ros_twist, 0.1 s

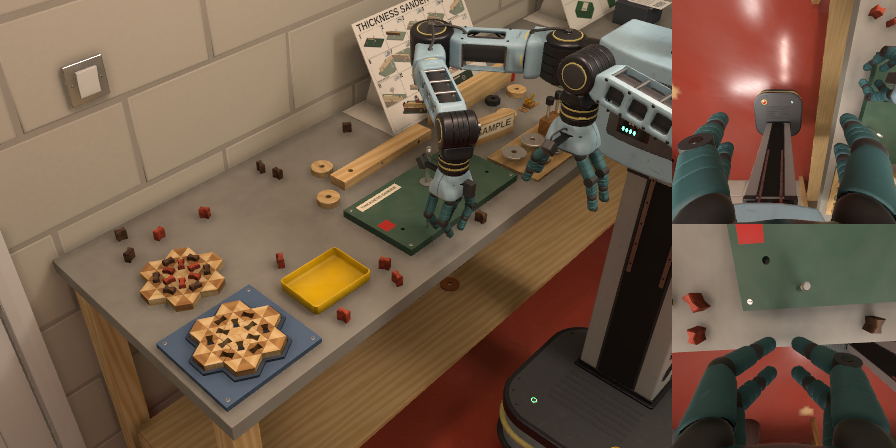R 399 -254 80, 0 0 -100, -100 5 0, 15, tips 19 -16 131, 19 16 131, -19 16 131, -19 -16 131. L 344 -51 245, 0 0 -100, 0 -100 0, 112, tips 19 66 131, 19 -66 131, -19 -66 131, -19 66 131. Base. Camera 1363 448 1001, -54 -58 -61, -72 70 -3

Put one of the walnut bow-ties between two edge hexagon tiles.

right_twist: {linear: {x: -0.005, y: 0.003, z: 0.003}, angular: {x: 0.00, y: 0.00, z: 0.00}}
right_gripper: {position: 0.016}
right_thumb: {thumb_x: 0.000, thumb_y: 0.000, thumb_z: 0.000}
right_index: {index_x: 0.000, index_y: 0.000, index_z: 0.000}
right_middle: {middle_x: 0.000, middle_y: 0.000, middle_z: 0.000}
right_ring: {ring_x: 0.000, ring_y: 0.000, ring_z: 0.000}
left_twist: {linear: {x: -0.005, y: 0.004, z: 0.002}, angular: {x: 0.00, y: 0.00, z: 0.00}}
left_gripper: {position: 0.112}
left_thumb: {thumb_x: 0.000, thumb_y: 0.000, thumb_z: 0.000}
left_index: {index_x: 0.000, index_y: 0.000, index_z: 0.000}
left_middle: {middle_x: 0.000, middle_y: 0.000, middle_z: 0.000}
left_ring: {ring_x: 0.000, ring_y: 0.000, ring_z: 0.000}
cmd_vel: {linear: {x: -0.239, y: -0.002}, angular: {z: 0.01}}
